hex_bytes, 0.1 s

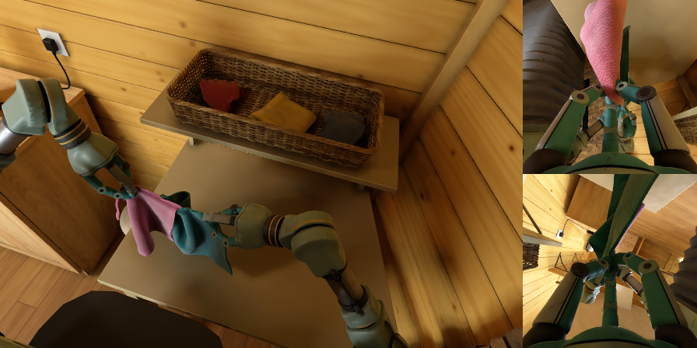R -62 594 332, -80 47 38, -46 -6 -89, 3, tips 0 -2 147, 11 8 148, -10 7 147. L -256 584 390, 44 88 -18, 8 16 98, 1, tips 0 10 148, 0 -6 146, -9 -3 148. Base. Camera 874, 6 79 61, 100 -7 0

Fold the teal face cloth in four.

800800800800800800A528008008008008008008008008008118087F08008008009AC800800800800800800800800800800800800
